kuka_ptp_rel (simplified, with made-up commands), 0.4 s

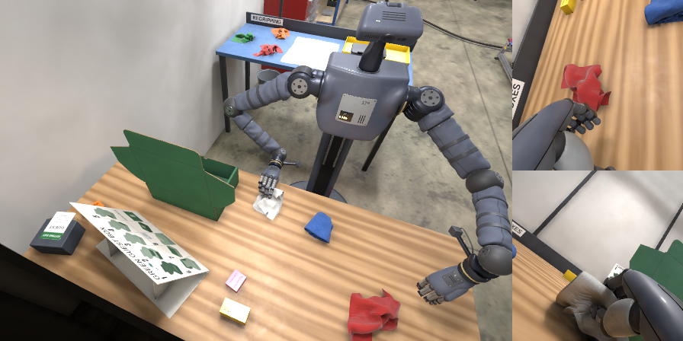R joints 11 63 -87 119 -78 -81 122, 369 -248 38, 79 -1 -62, 62 0 79, 0, tips 19 53 119, 21 68 125, 4 55 125, -13 61 122, -28 63 109. L joints 59 45 -50 69 75 -85 -40, 594 352 124, -20 28 -94, -54 77 34, 64, tips 15 -7 124, 21 -86 125, 4 -86 125, -13 -86 122, -27 -89 109. Torso joints 724. Base. Camera 1003 -134 962, -62 -18 -76, -30 95 2

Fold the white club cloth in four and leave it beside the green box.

R: GRIP(33.0)
R: SET_thumb({thumb_x -1.4, thumb_y -19.3, thumb_z 3.3})
R: SET_index({index_x 0.1, index_y 5.7, index_z 1.9})
R: SET_middle({middle_x -0.1, middle_y 9.7, middle_z 1.2})
R: SET_ring({ring_x 0.0, ring_y 3.1, ring_z 0.0})
R: SET_little({little_x 0.0, little_y 4.0, little_z 0.1})
L: GRIP(64.0)
